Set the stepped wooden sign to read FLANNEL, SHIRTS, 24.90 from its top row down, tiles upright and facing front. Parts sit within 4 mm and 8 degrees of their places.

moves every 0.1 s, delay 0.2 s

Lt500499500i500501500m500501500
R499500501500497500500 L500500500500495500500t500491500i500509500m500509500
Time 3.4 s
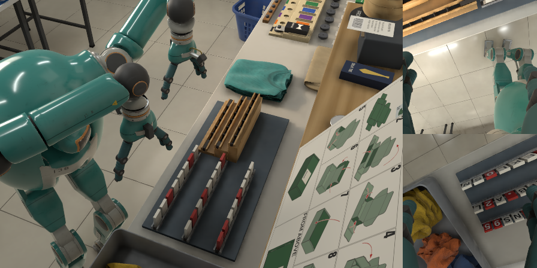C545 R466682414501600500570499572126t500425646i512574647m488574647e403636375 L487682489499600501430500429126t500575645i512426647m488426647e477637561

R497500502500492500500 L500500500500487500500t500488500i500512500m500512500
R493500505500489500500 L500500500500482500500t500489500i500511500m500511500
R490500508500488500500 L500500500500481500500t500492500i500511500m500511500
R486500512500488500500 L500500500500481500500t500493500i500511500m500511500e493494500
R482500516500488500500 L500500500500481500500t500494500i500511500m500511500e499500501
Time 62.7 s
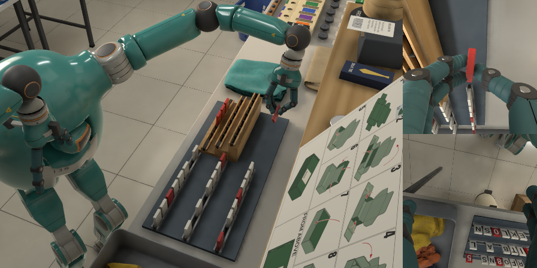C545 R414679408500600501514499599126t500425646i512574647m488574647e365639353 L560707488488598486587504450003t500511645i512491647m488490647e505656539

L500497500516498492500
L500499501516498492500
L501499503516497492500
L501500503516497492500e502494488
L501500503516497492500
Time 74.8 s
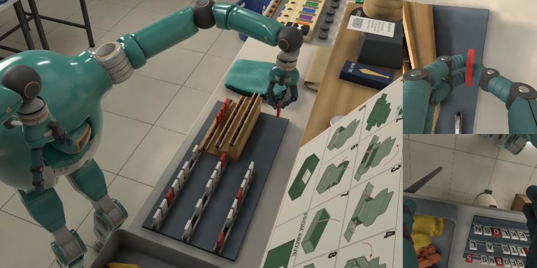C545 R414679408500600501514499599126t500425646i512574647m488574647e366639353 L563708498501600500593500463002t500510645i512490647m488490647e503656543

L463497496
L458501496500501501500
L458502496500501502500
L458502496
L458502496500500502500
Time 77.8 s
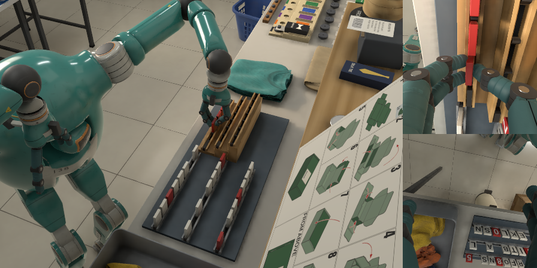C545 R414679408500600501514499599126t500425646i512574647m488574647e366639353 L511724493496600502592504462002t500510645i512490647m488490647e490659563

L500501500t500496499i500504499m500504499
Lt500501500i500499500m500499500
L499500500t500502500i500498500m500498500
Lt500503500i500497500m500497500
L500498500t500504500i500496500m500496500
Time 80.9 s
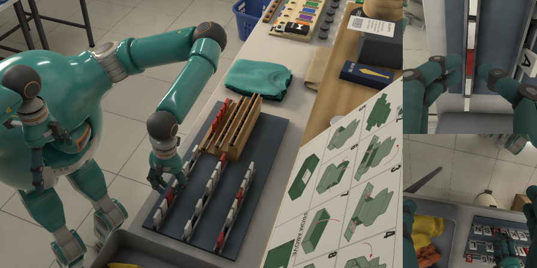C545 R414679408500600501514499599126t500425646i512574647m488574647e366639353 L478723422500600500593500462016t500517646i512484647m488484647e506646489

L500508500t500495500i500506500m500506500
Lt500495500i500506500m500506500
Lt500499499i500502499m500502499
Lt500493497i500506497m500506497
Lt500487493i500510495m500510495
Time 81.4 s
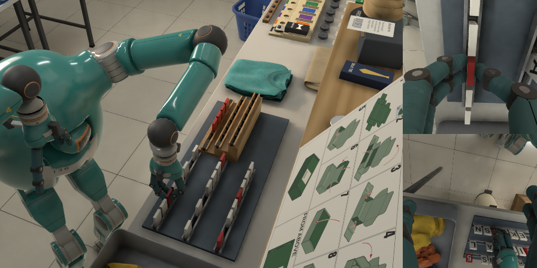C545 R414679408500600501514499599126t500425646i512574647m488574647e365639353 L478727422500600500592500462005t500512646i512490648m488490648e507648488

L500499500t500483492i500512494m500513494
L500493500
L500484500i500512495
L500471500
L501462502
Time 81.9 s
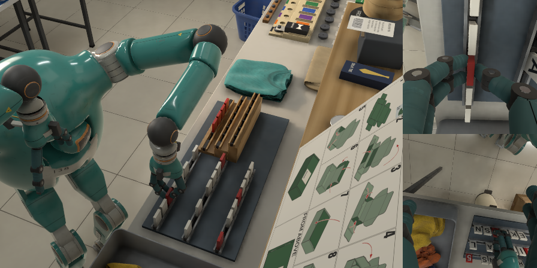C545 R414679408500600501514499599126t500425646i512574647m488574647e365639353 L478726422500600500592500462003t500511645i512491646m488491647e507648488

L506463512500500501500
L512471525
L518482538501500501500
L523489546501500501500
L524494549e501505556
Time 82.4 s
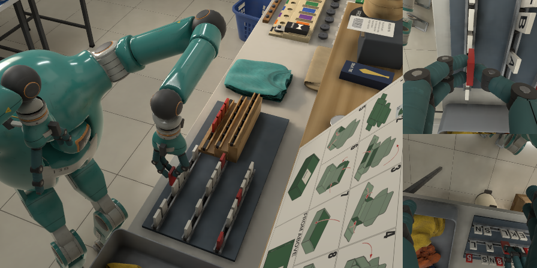C545 R414679408500600501514499599126t500425646i512574647m488574647e365639353 L481709429499600500592501462003t500511645i512491647m488491647e506642498

L524495550e497507556
L524496550501500501500e494510555
L525496550
L525496550
L525497549
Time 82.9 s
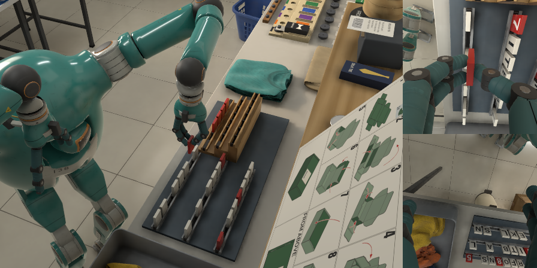C545 R414679408500600501514499599126t500425646i512574647m488574647e365639353 L494705456498600500592502462002t500511645i512491647m488491647e506646527

L523499547501500501500
L521500543
L516501532
L510502520501500500500
L505501509
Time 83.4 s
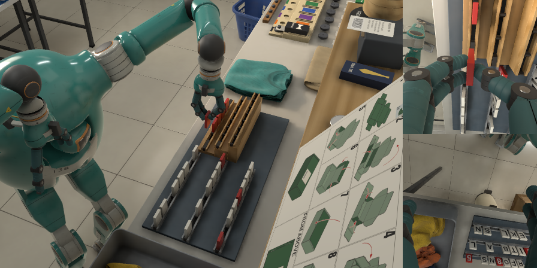C545 R414679408500600501514499599126t500425646i512574647m488574647e365639353 L506704481496600501592504462002t500511645i512491647m488491647e497654552

hold
hold
hold
L500509499
L500519498
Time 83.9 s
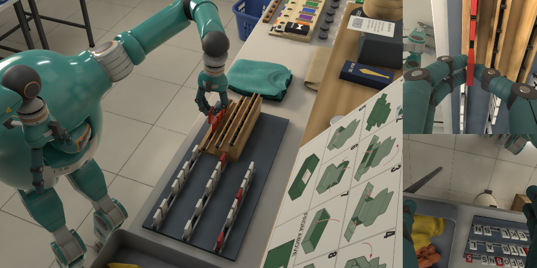C545 R414679408500600501514499599126t500425646i512574647m488574647e365639353 L508705485496600501592504462002t500511645i512491647m488491647e495656556

L500525499
L500526499
L500525500
L499522500
L500517500
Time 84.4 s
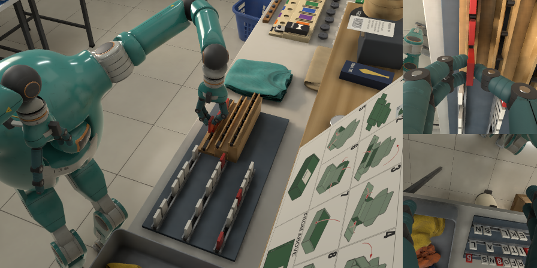C545 R414679408500600501514499599126t500425646i512574647m488574647e365639353 L508716484496600502592504462002t500511645i512491647m488491647e495657556

L500512500
L500510500
L499509500
L500505500
hold
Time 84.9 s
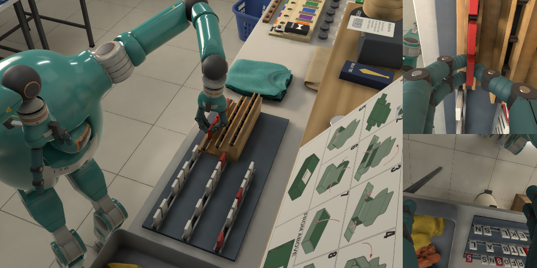C545 R414679408500600501514499599126t500425646i512574647m488574647e365639353 L508724484496600501592504462002t500511645i512491647m488491647e495657556

L500500500
hold
Lt500488495i500509496m500510496
Lt500496499i500503499m500503499
L500499500t500501500i500499500m500499500
Lt500502500i500498500m500498500
Lt500503500i500497500m500497500
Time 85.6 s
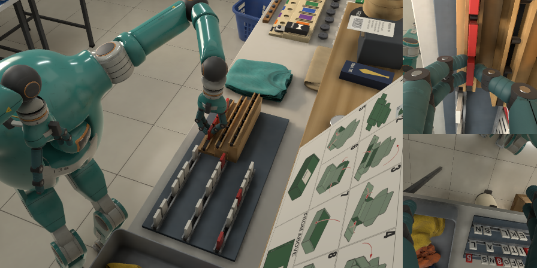C545 R414679408500600501514499599126t500425646i512574647m488574647e365639353 L508724484496600501592504462003t500511645i512491647m488491647e495657556

L500499500t500504500i500496500m500496500
L500496500t500507500i500493500m500493500
L501491500t500505500
L501486498
L501481489500500499500
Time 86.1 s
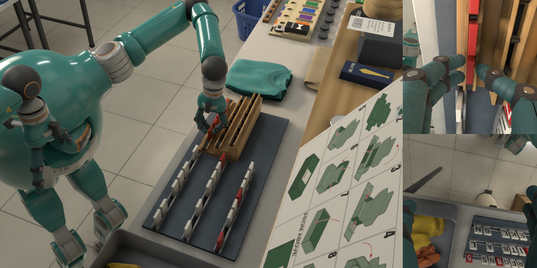C545 R414679408500600501514499599126t500425646i512574647m488574647e365639353 L508723484496600501592504462014t500517646i512486647m488486647e495657556

L503479477
L505487462
L507496450e522486453
L508502445500500499500
L508503444
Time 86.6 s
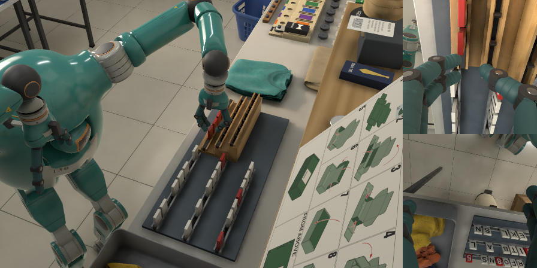C545 R414679408500600501514499599126t500425646i512574647m488574647e365639353 L509715475497600501592503462021t500520646i512482647m488482647e500655548

L507505445499500499500
L508505445
L508504445499500499500
L508504445e502498446
L507505445499500499500
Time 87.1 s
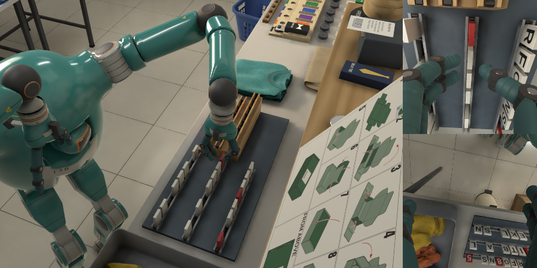C545 R414679408500600501514499599126t500425646i512574647m488574647e366639353 L514717445498600501592502462021t500520646i512482647m488482647e509650518

L507504446499500498500
L507504448
L507503453
L505503465
L503502478499500498500
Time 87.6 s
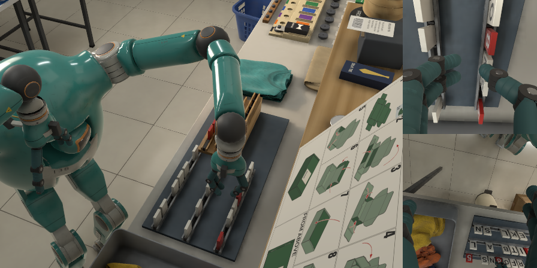C545 R414679408500600501514499599126t500425646i512574647m488574647e366639353 L517719415499600501592501462021t500520646i512482647m488482647e508651489

L502500490
hold
hold
hold
L500508500t500495500i500506500m500506500
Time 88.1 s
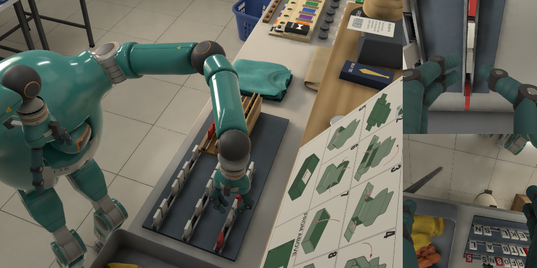C545 R414679408500600501514499599126t500425646i512574647m488574647e366639353 L519720405500600500592500462021t500520646i512482647m488482647e506654478

L500516500
L500519501t500494500i500506500m500506500
L500514500t500494500i500506500m500507500
L500507500t500495500i500506500m500506500
Lt500494500i500506500m500507500
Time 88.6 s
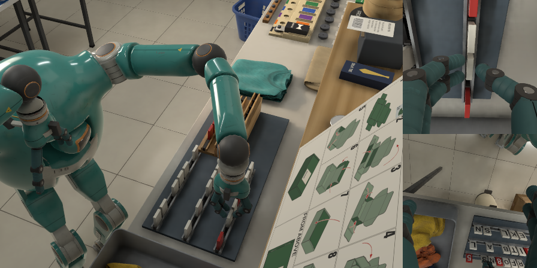C545 R414679408500600501514499599126t500425646i512574647m488574647e366639353 L519726405500600500592500462011t500515646i512487647m488487647e506656478

L500501501t500496498i500503498m500504498
Lt500490495i500507496m500508496
Lt500484492i500512494m500512494
L500500500t500484492m500513494
L500493500500499501500t500484492i500513495
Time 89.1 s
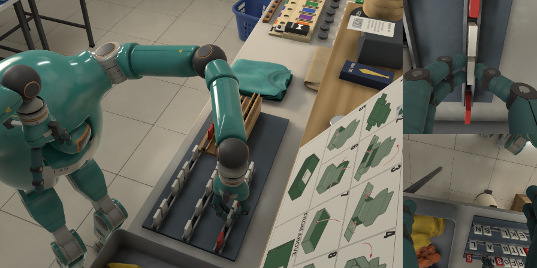C545 R414679408500600501514499599126t500425646i512574647m488574647e366639353 L519727405500600500592500462004t500512646i512490647m488491647e507657478

L501485500
L501471500m500514494
L500462502
L501462512
L503470524501500501500e501482524
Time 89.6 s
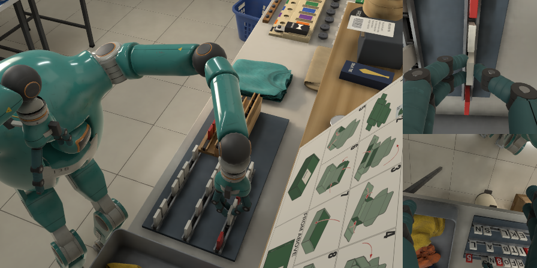C545 R414679408500600501514499599126t500425646i512574647m488574647e366639353 L519721405499600500593501462002t500511645i512491647m488491647e506655478

L505479539
L507486549
L507491554
L507493554500500501500
L507495554
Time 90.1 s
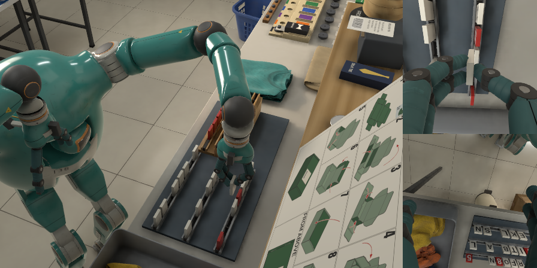C545 R414679408500600501514499599126t500425646i512574647m488574647e366639353 L521706420499600500593501462002t500511645i512491647m488491647e508647494

L508496554501500501500
L508498554
L507500554501500501500
L507502554
L507502554
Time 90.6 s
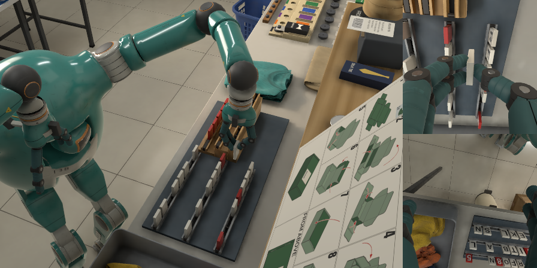C545 R414679408500600501514499599126t500425646i512574647m488574647e365639353 L525703450499600500593501462002t500511645i512491647m488491647e508648522

L507501554501500501500
L508501554
L508501554
L508501554500500501500
L507501554
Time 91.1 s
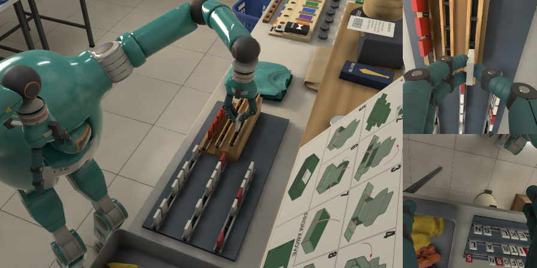C545 R414679408500600501514499599126t500425646i512574647m488574647e365639353 L529704479498600501593502462002t500511645i512491647m488491647e500654547

L507501554e478514531
L507501551501500500500e480514526
L507501546e482512521
L505501534501500501500e487508514
L503501521
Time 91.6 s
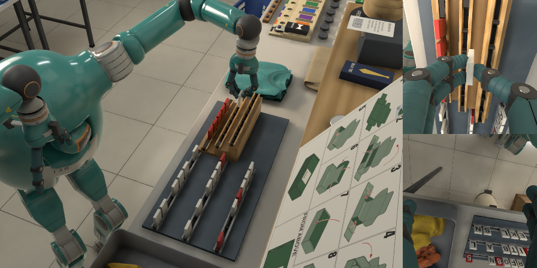C545 R414679408500600501514499599126t500425646i512574647m488574647e365639353 L533704508497600500593503462002t500511645i512491647m488491647e488661565

L501500509
L501500503501500500500
hold
hold
L500508499501501500500
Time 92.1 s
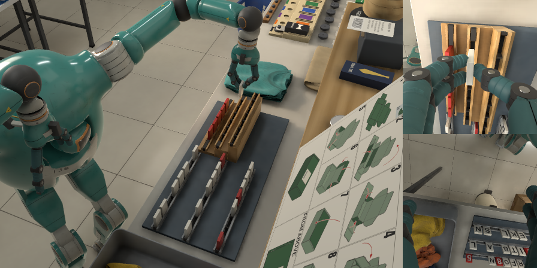C545 R414679408500600501514499599126t500425646i512574647m488574647e365639353 L534705518496600501592504462002t500511645i512491647m488491647e484663569

L500516499501501499500
L500519499501501499500
L500518499
L500515499
L500512500
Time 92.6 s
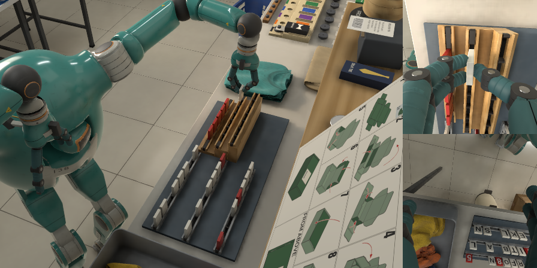C545 R414679408500600501514499599126t500425646i512574647m488574647e365639353 L534710518497600503592504461002t500511645i512491647m488491647e484663569

L500510500
L500510500
hold
L499502500
hold
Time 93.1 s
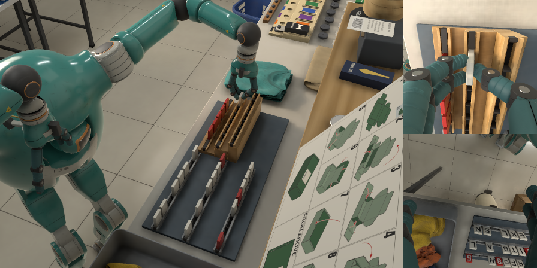C545 R414679408500600501514499599126t500425646i512574647m488574647e365639353 L534717518497600503592504461002t500510645i512491647m488491647e484663569

hold
Lt500489495i500510495m500511495
L500501499t500496499i500504499m500504499
Lt500501500i500499500m500499500
Lt500502500i500498500m500498500
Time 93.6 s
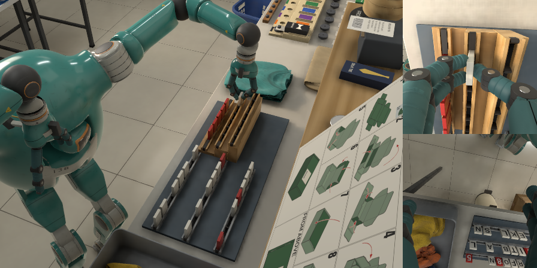C545 R414679408500600501514499599126t500425646i512574647m488574647e365639353 L534717518497600503592504461002t500511645i512491647m488491647e483663570

L500500500t500503500i500497500m500497500
L500497500t500504500i500496500m500496500
L500491499t500507500i500492500m500492500
L498486497t500505500i500494500
L492482489e503502498
